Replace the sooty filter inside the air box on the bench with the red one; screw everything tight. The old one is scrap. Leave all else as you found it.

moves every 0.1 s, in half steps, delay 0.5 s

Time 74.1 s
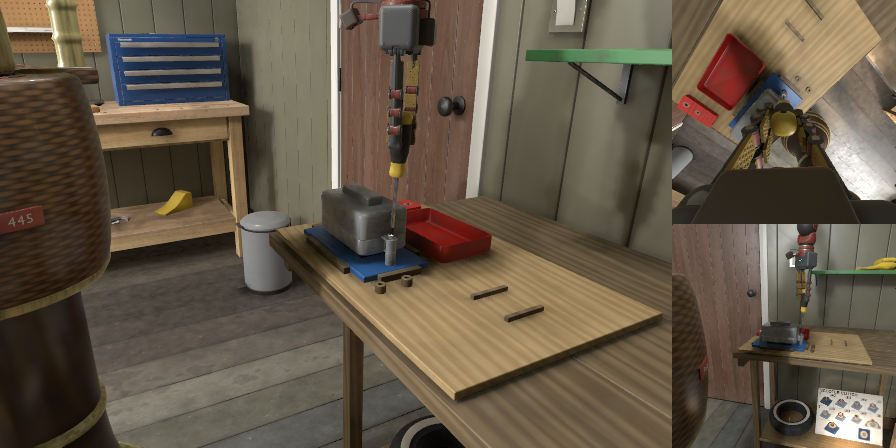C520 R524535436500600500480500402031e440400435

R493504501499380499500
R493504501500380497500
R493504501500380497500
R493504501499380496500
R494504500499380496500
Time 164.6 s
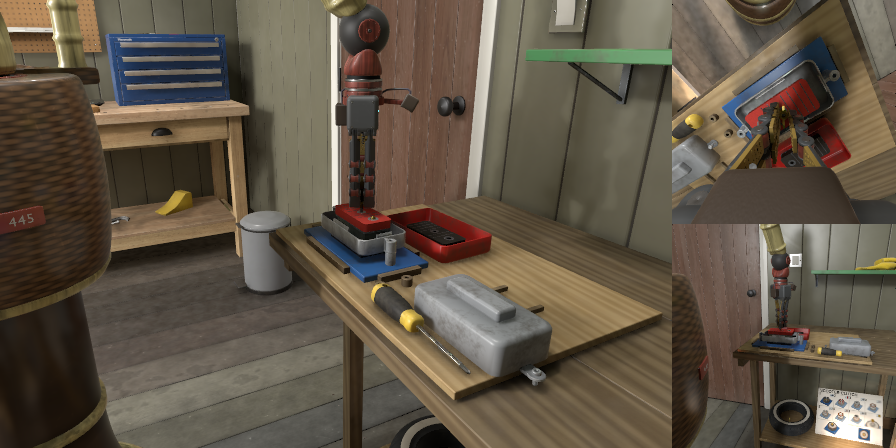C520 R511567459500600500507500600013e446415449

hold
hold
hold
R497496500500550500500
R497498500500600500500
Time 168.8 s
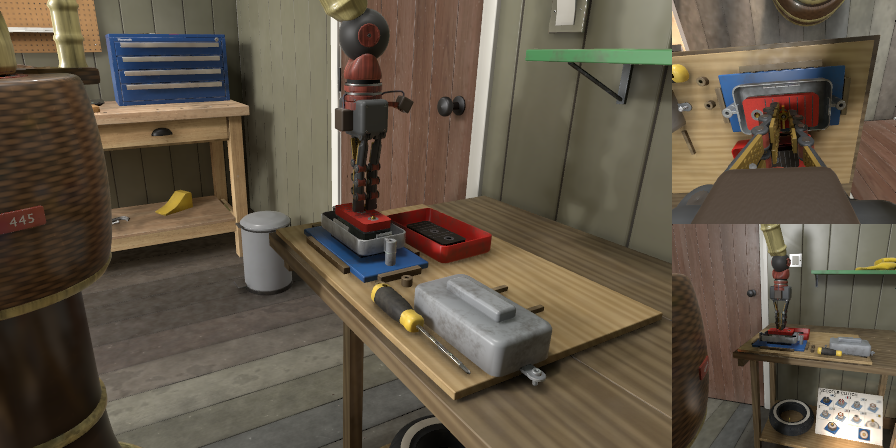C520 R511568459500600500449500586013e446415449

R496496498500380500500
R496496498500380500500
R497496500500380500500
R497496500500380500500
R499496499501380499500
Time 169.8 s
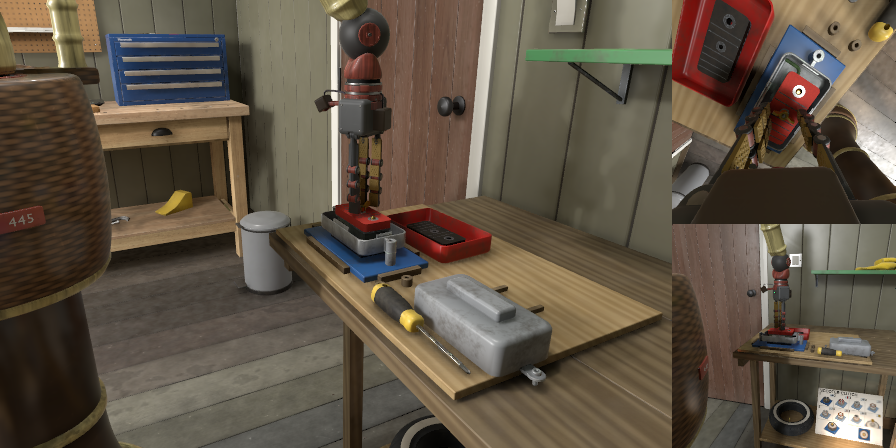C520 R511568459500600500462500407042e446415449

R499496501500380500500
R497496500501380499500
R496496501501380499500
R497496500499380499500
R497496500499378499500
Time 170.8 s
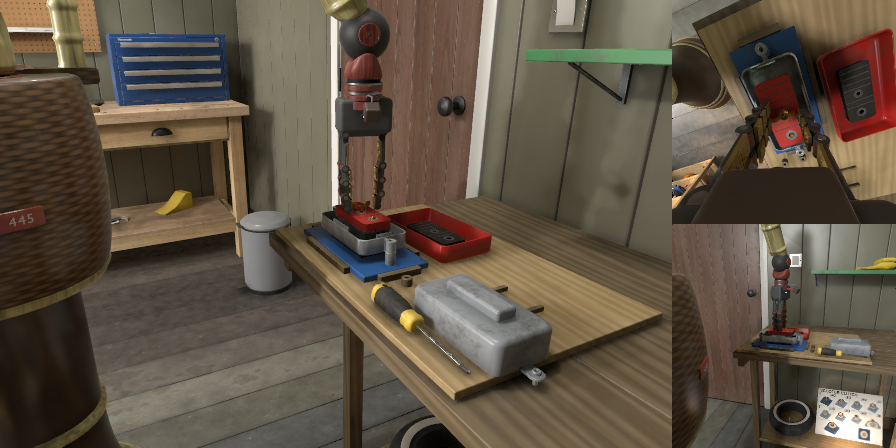C520 R511568459500600500596500528042e446415449

R497496500500474500500
hold
hold
R497496500500502500468
hold
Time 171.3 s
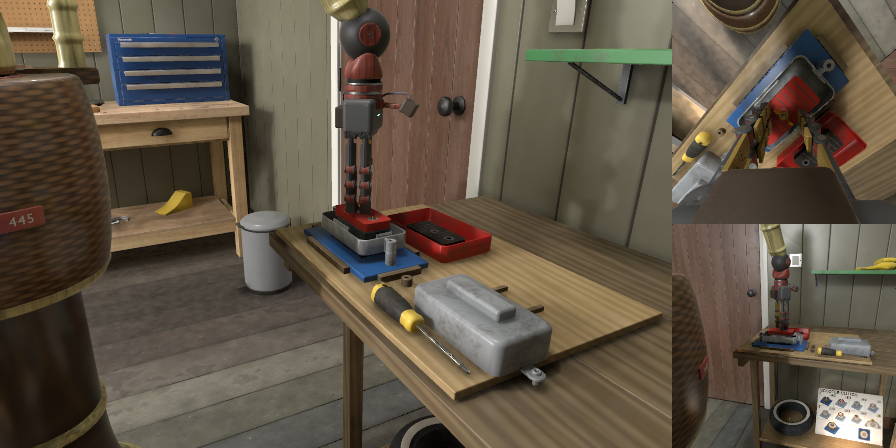C520 R511568459500600500518500598042e446416449

hold
hold
hold
hold
hold
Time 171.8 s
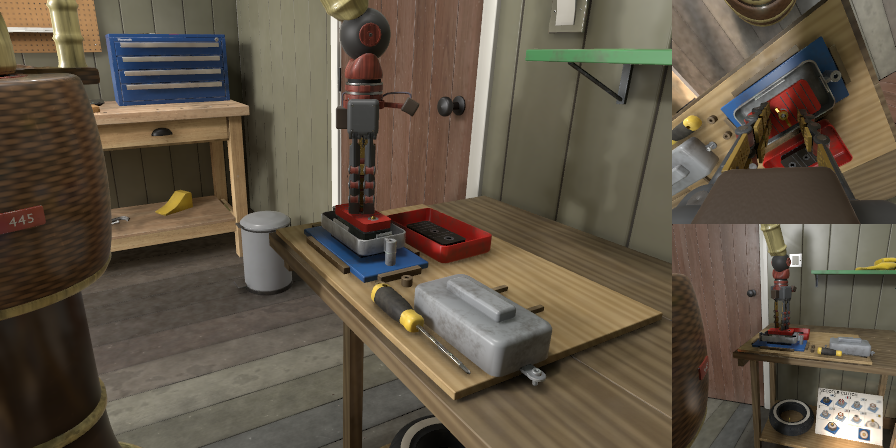C520 R511568459500600500507500600042e446416449

hold
hold
hold
R497496500500508497500
R497496500499548499500
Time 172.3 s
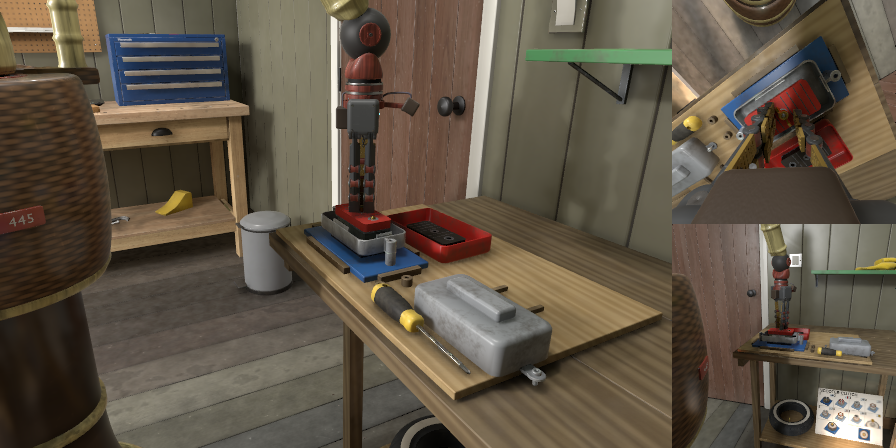C520 R511568459500600500507500600024e446416449

R499496501500594500500
R499496501500616500500
R499496499500620500500
R499496499500622500500
R499496499500622500500
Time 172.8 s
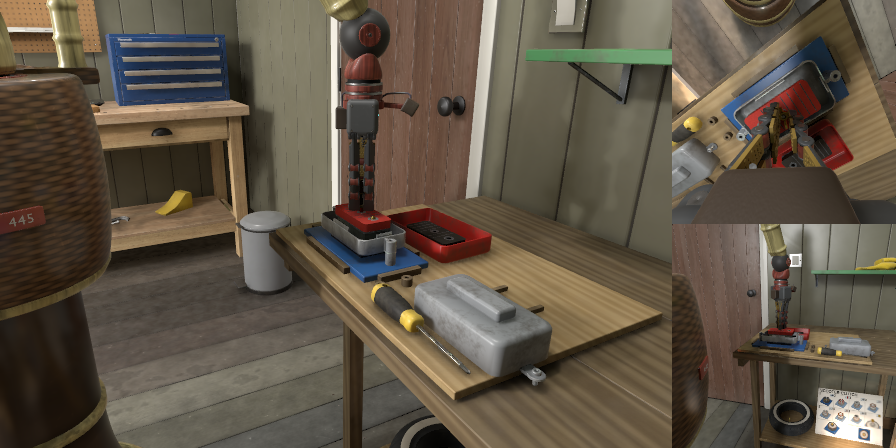C520 R511568459500600500510500600013e446415449

R499496499500620500500
R499496499500620500500
R497496497500622500500
R497496497500622500500
R496496498500620500500
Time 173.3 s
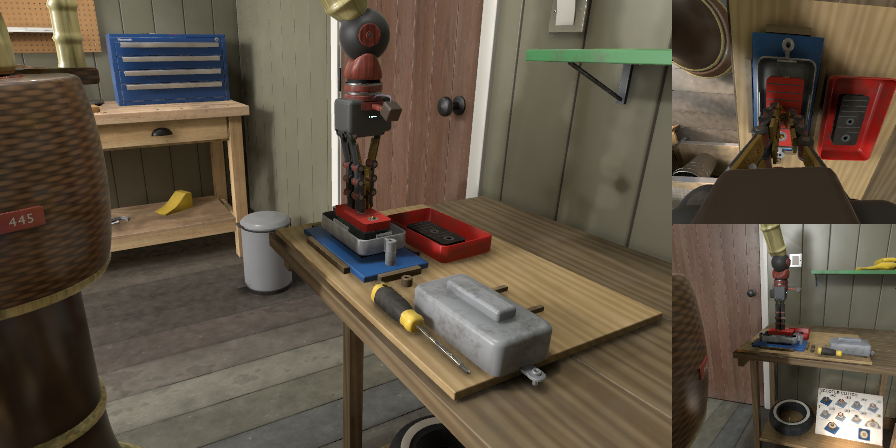C520 R511568459500600500589500546013e446416449

R496496498500620500500
R496496498500622500500
R496496498500622500500
R496496498500620500500
R496496498500620500500
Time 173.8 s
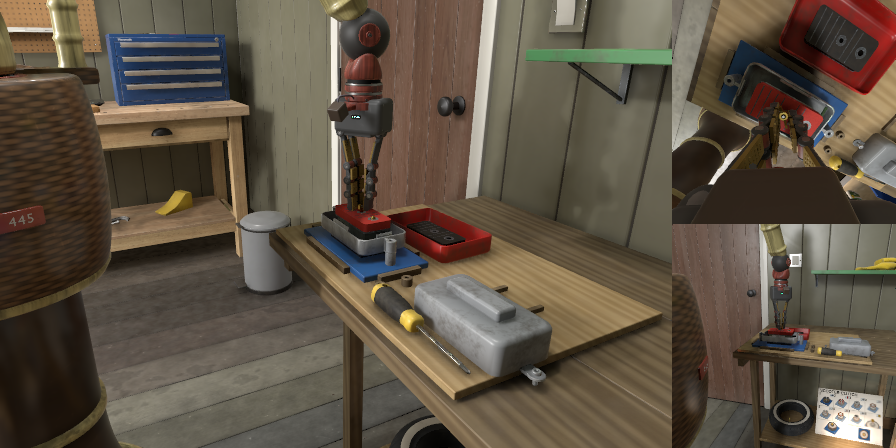C520 R511568459500600500580500439013e446416449

R494496500500622500500
R494496500500622500500
R494496500500620500500
R496496501500620500500
R496496501500620500500
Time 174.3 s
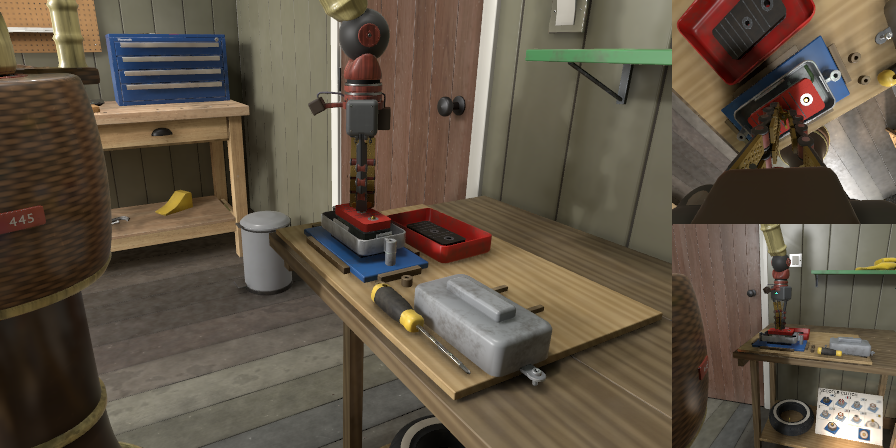C520 R511569459500600500480500402013e446416449

R496496501500622500500
R496496501500622500500
R496496501500620500500
R496496501500620500500
R499496501500612500500
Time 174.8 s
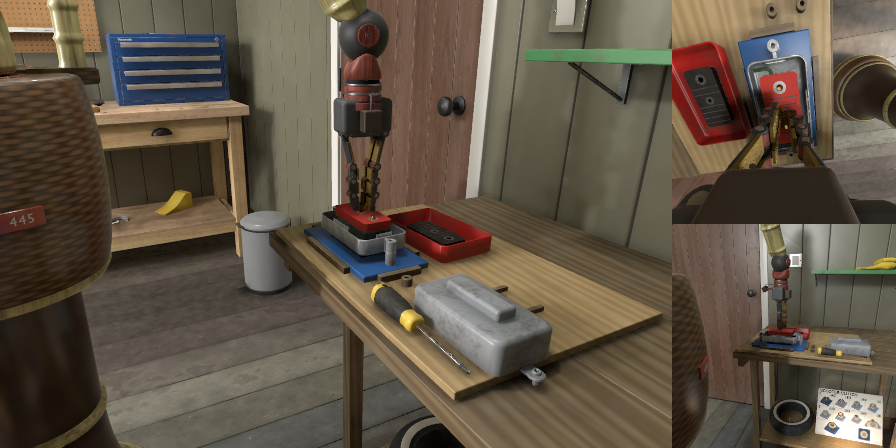C520 R511569459500600500403500475013e446415449

R497496500500572500500
hold
R497496500500504500500
hold
R497496500500500500529
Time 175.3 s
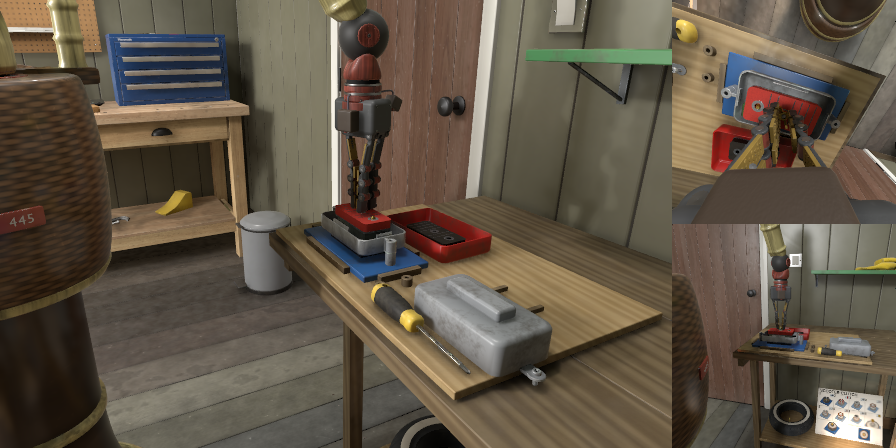C520 R511569459500600500436500577013e446415449

hold
R497496500500492500500
R497496500500450500500
R497496500501406499500
R497496500501384499500
R496496498499380499500
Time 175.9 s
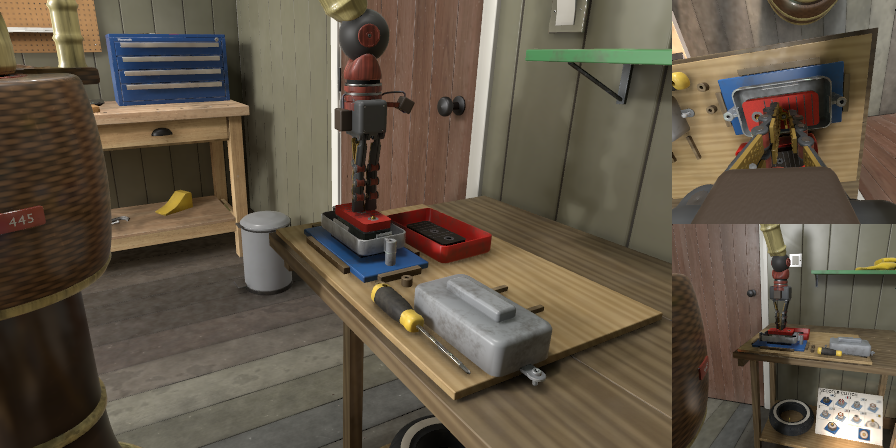C520 R511569459500600500463500593012e446416449

R496494498499378499500
R497496500500378500500
R499496499500380500500
R499496499500380500500
R497496500500380500500
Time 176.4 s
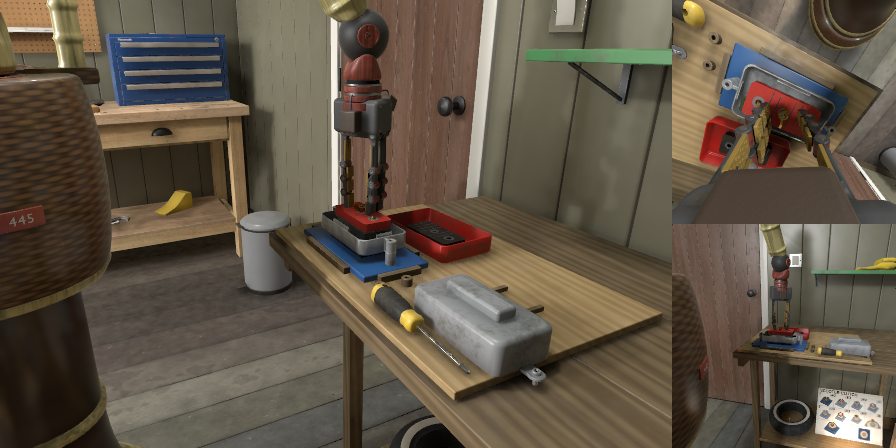C520 R511569459500600500412500548042e446416449

R497496500500380500500
R497496500500380500500
R497496500500380500500
R497496500501378499500
R499496499501378499500
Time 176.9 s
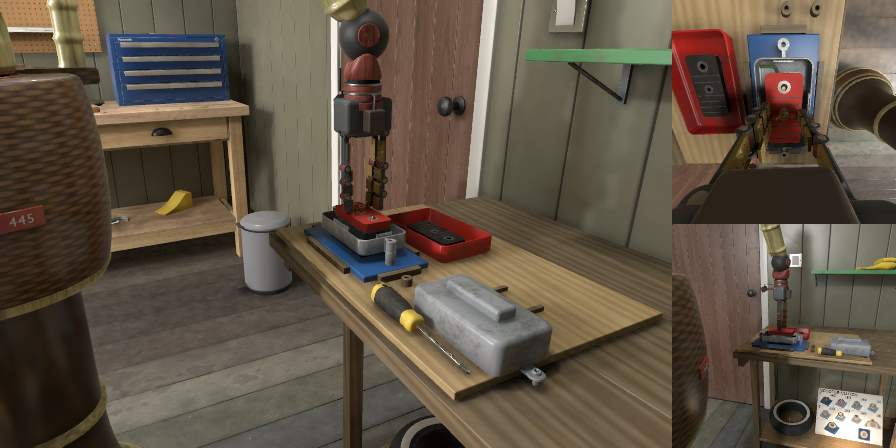C520 R511568459500600500419500442042e446415449

R499496499499380499500
R497496500499380499500
R496496501500380500500
R497496500500380500500
R497496500500380497500
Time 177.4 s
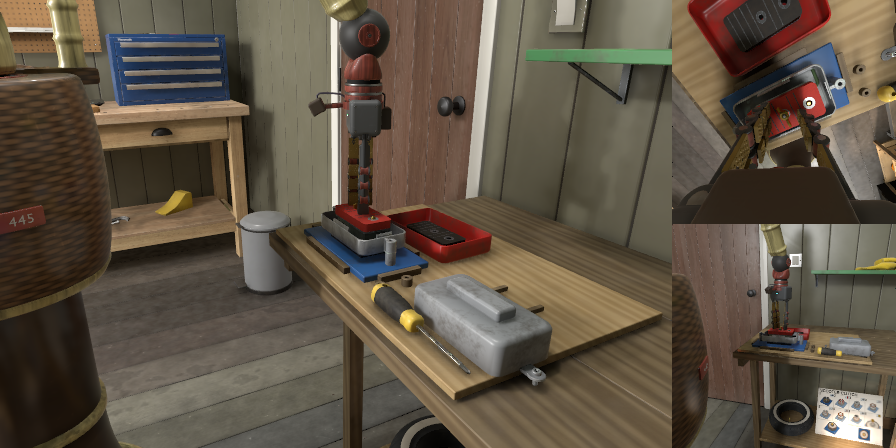C520 R511568459500600501518501402042e446416449

R497496500500380497500
R497496500500378500500
R497496500500378500500
R497496500500380500500
R496496501499380499500
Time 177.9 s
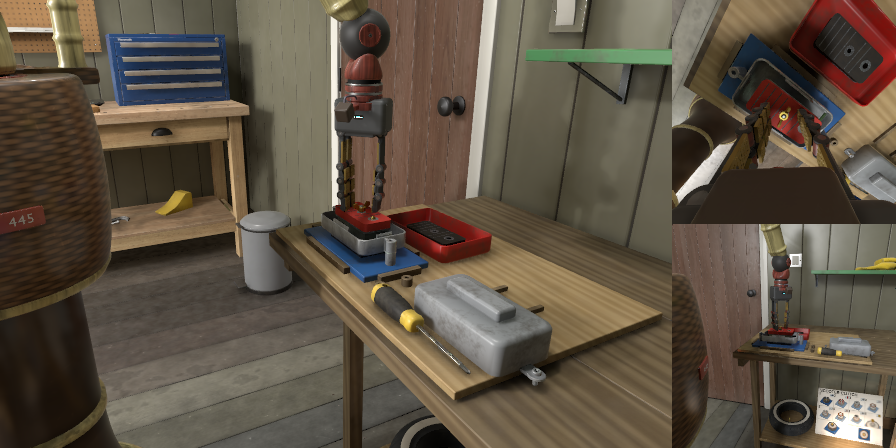C520 R511568459500600500596500473042e446416449

R496496501500380497500
R496496501500388500500
R497496500500430500500
R497496500500474500500
hold
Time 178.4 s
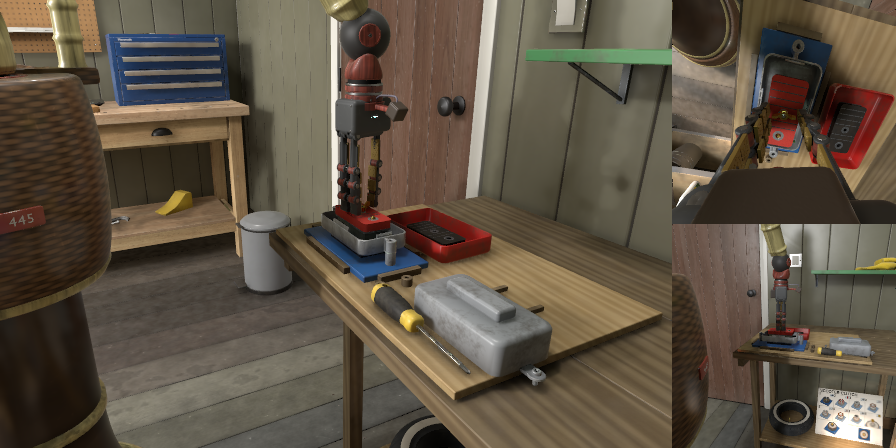C520 R511568459500600500566500575042e446416449

R497496500
R497496500500500500469
hold
hold
hold
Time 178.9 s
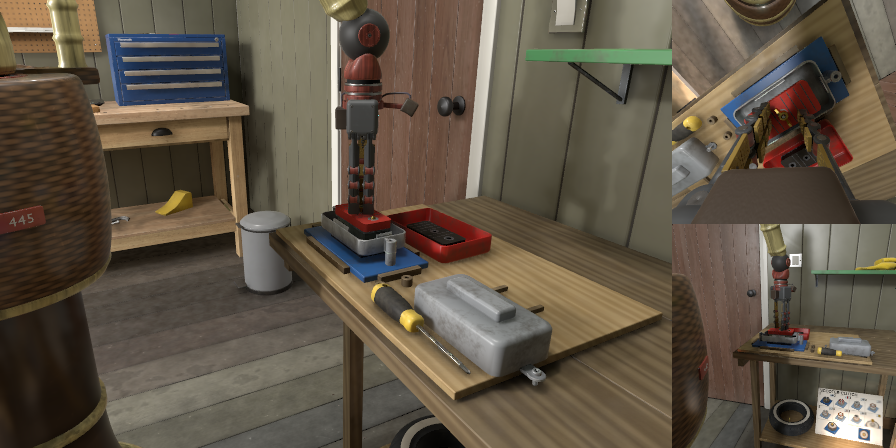C520 R511568459500600500507500600042e446416449

hold
hold
R499496501
hold
R497496500501510499500
R497496500501550499500
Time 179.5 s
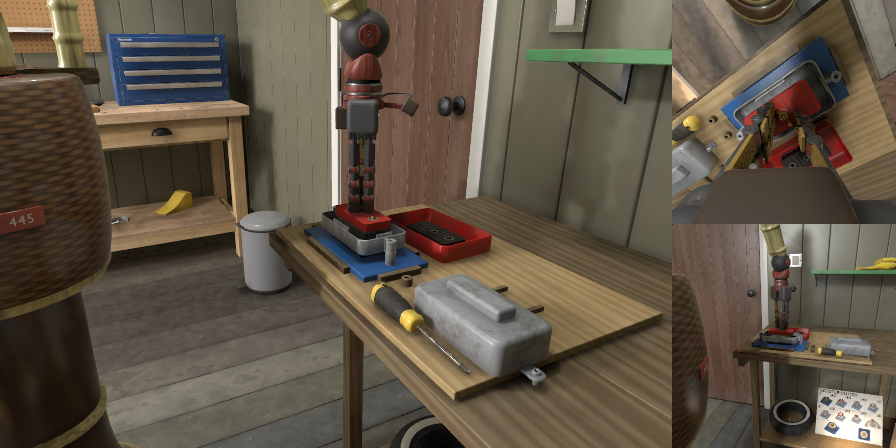C520 R511568459500600500507500600025e446416449

R499496501500594500500
R499496501500616500500
R500496500500620500500
R500496500500620500500
R499496499500622500500
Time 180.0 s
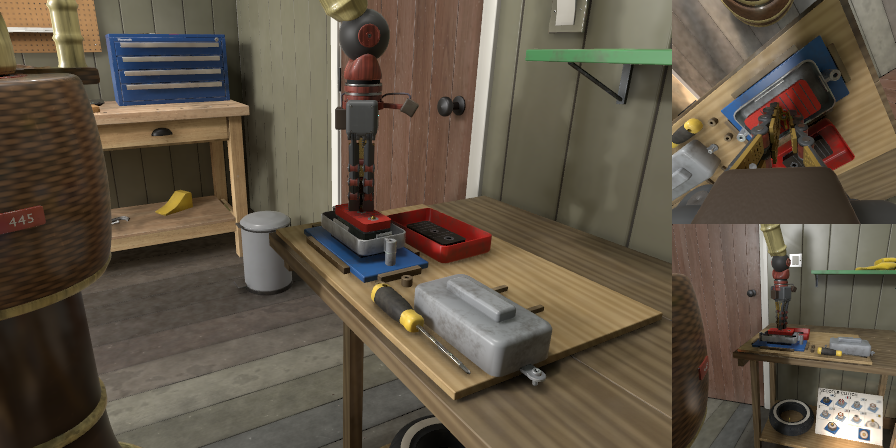C520 R511569459500600501514499599013e446416449

R499496499500622500500
R499496499500620500500
R499496499500620500500
R499496499500622500500
R496496498500622500500
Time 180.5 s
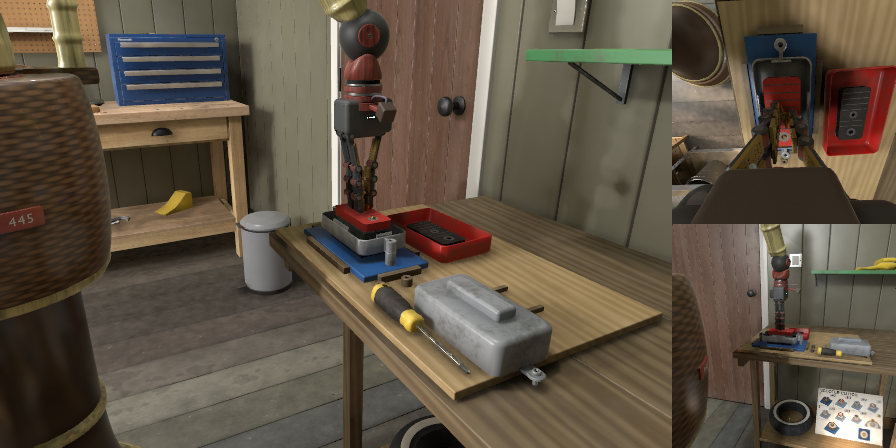C520 R511569459500600500594500535013e446416449

R496496498500620500500
R496496498500620500500
R496496498500622500500
R496496498501622499500
R494496500501620499500
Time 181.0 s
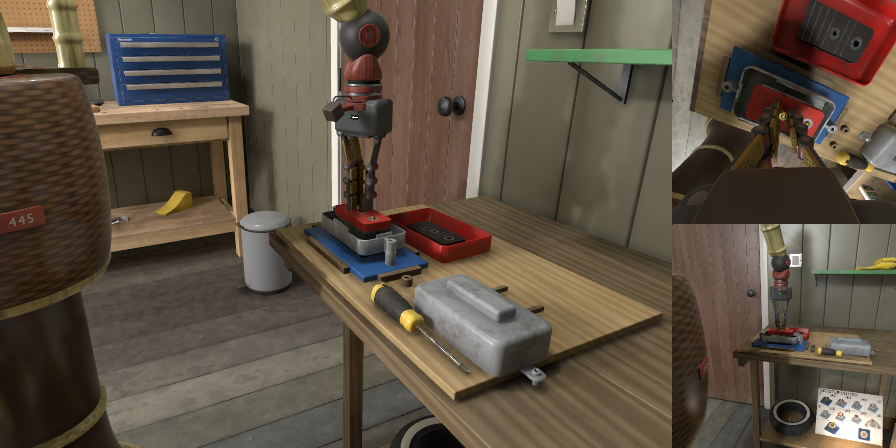C520 R511569459500600500572500431013e447416449

R494496500500620500500
R496496501501620501500
R496496501501620501500
R496496501500622500500
R496496501500622500500
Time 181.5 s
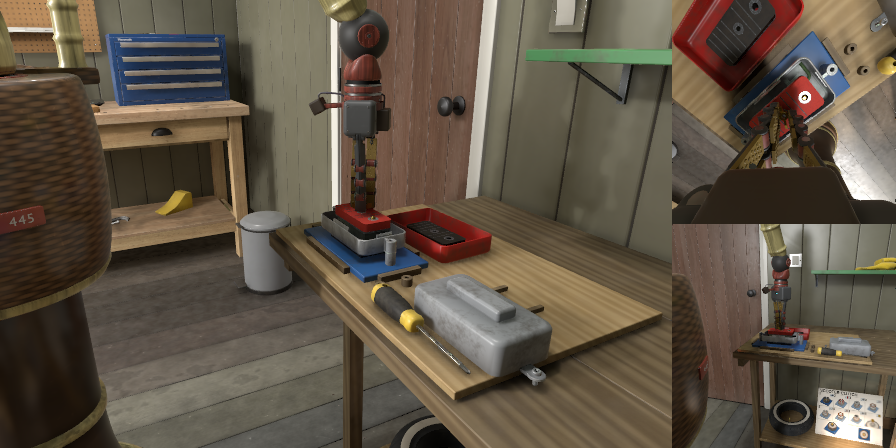C520 R511569459501600500469500405013e446416449

R496496501500620500500
R496496501500620500500
R497496503500622500500
R497496503500622500500
R497496503500612500500
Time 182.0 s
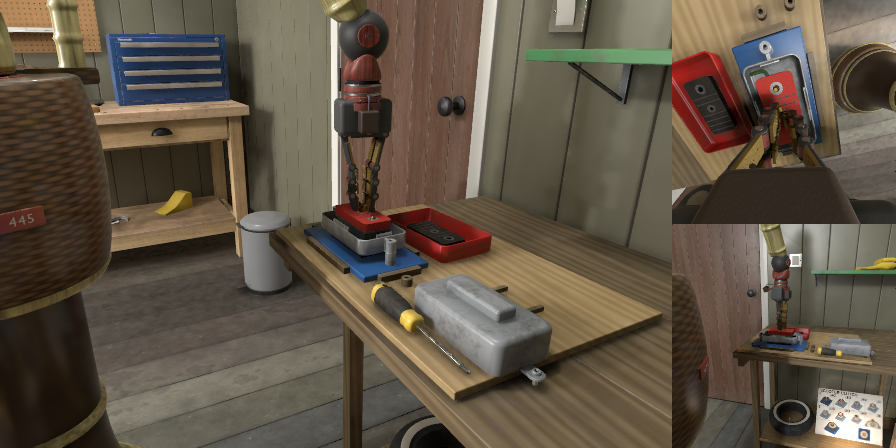C520 R511569459500600500401500487013e446416449

R499496501500570500500
R499496501500526500500
hold
hold
R497496500501500499529
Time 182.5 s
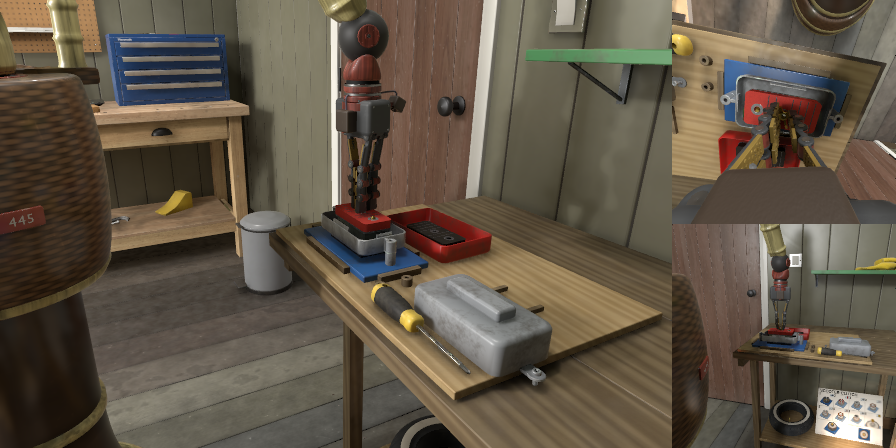C520 R511569459500600500444500583013e446416449

hold
hold
hold
hold
hold
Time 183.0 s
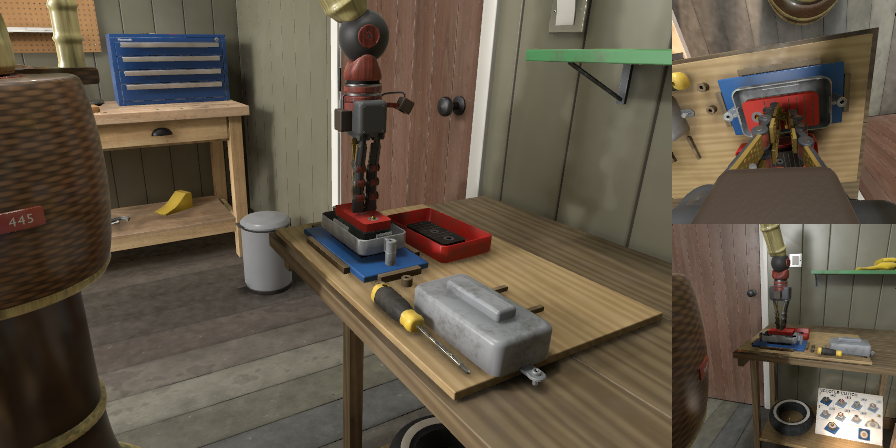C520 R511569459500600500463500593013e446416449

hold
hold
R497496500500492500500
R497496500500450500500
R497496500500404500500
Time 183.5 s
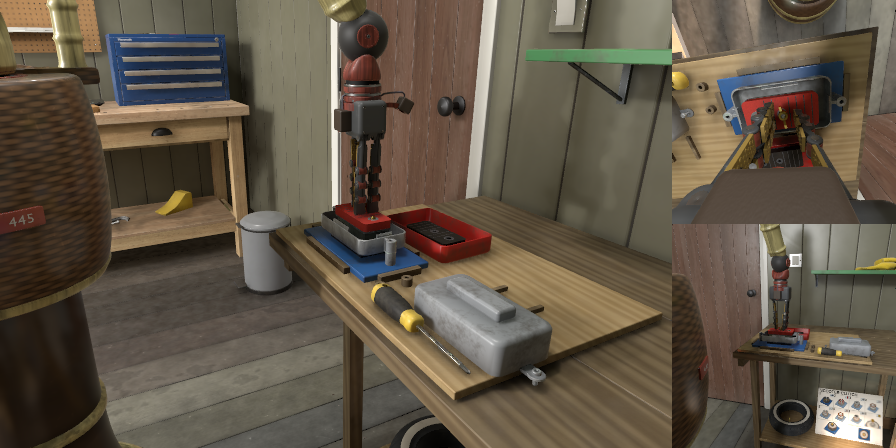C520 R511569459501600500463500593034e446416449

R497496500500384500500
R496496498499380499500
R496496498499380499500
R497496500500380500500
R497496500500380500500
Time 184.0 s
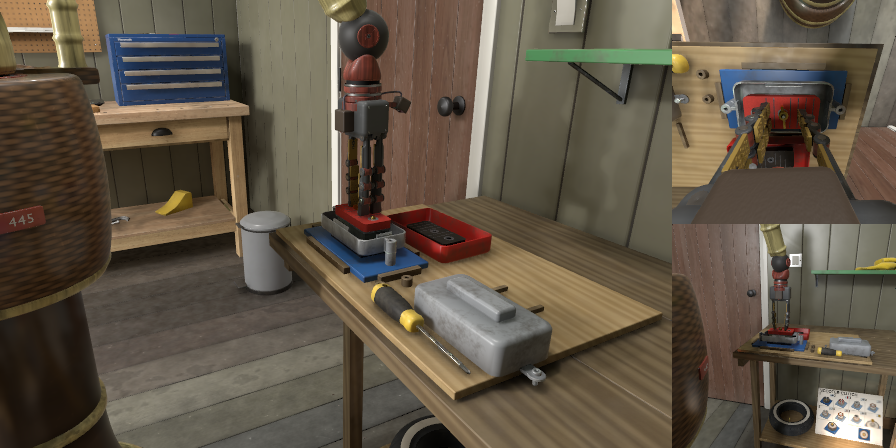C520 R511569459500600500441500581042e446416449

R499496499500378500500
R496496498500378500500
R497496500500380500500
R497496500500380500500
R499496499500380500500
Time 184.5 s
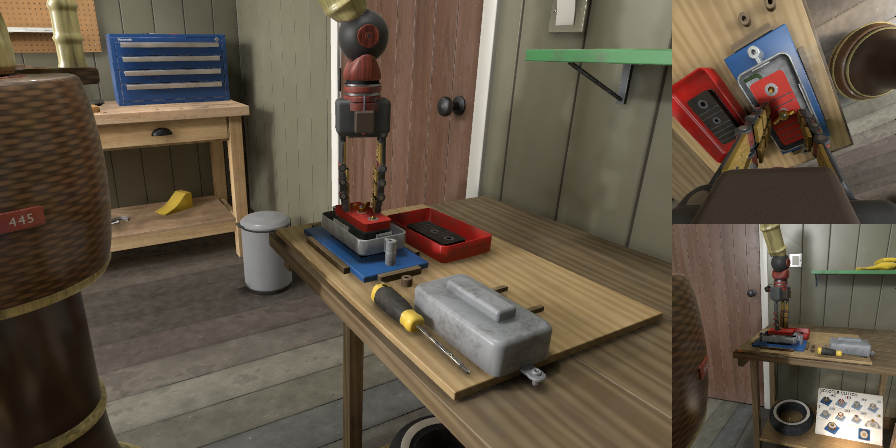C520 R511569459500600500401500483042e446416449

R499496499501380499500
R497496500501380499500
R497496500499380499500
R497496500499378499500
R499496501500378500500
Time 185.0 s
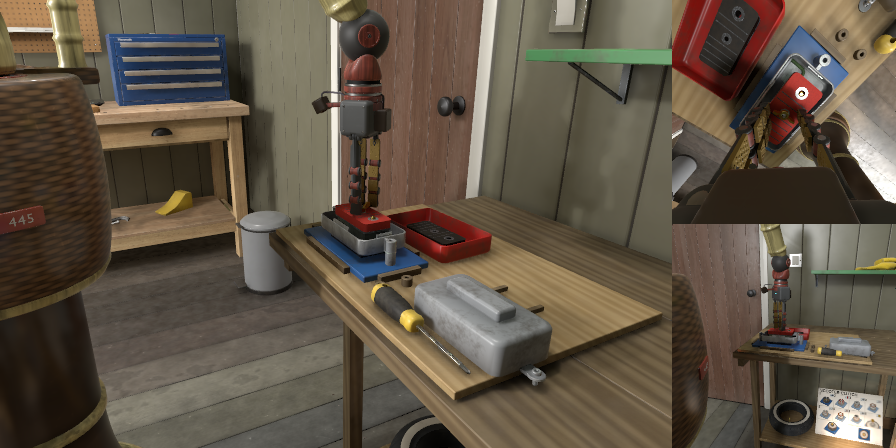C520 R511569459500600500473500404042e446416449

R497496500500380500500
R497496500499380499500
R497496500500380497500
R496496501500380500500
R497496500500380500500
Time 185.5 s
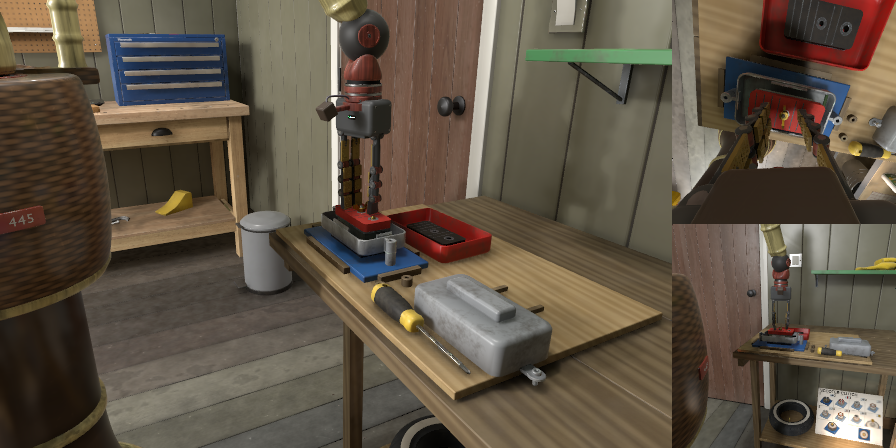C520 R511569459500600500575500434042e446416449

R499496501500380500500
R497496500500380500500
R496496501501380499500
R496496501501388499500
R496496498499428499500
